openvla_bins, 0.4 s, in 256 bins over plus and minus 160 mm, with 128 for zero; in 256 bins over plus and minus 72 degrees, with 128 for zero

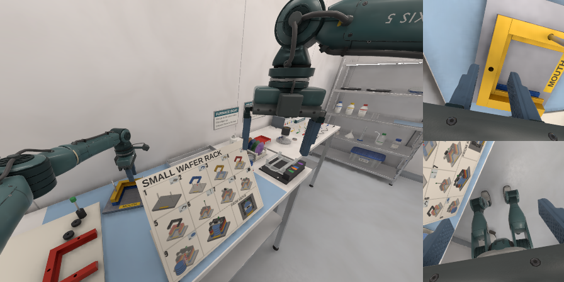R 136 12 307, 0 90 44, 98 9 -19, 110. L -374 166 670, 0 90 44, 26 42 -87, 38. Base. Camera 520, 0 -90 -44

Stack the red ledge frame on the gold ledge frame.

128 128 128 128 128 128 255 128 135 62 128 96 113 88 128 128 128
